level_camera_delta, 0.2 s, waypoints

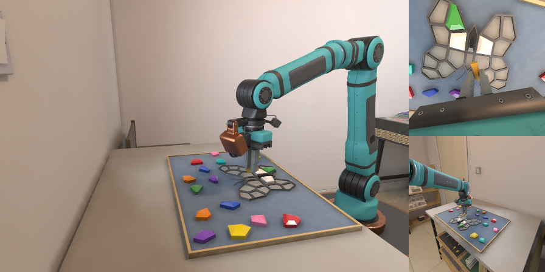R 144 290 712, 0 100 -1, 60 -1 -80, 13. Camera 355, 0 26 97, 100 0 0

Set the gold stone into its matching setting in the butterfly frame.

R498505521501544501487
